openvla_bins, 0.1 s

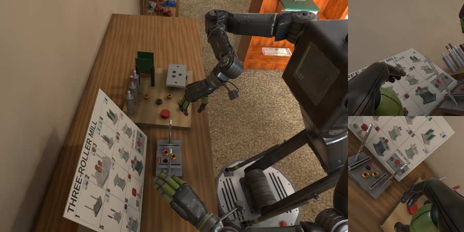R 73 -20 960, -8 62 78, -98 10 -18, 37, tips 15 21 124, 24 73 126, 6 73 125, -10 40 66, -21 39 59. L -8 222 785, -57 -7 82, 44 82 37, 96, tips 15 12 123, 21 -106 124, 4 -106 125, -13 -107 122, -28 -104 102. Base. Camera 839, 5 -67 -74

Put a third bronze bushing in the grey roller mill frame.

124 118 142 125 135 136 97 128 128 128 128 128 128 128 128 128 128 128 128 128 128 128 128 128 128 128 128 128 255 128 128 128 128 128 128 128 128 128 128 128 128 128 128 128 128 128 128
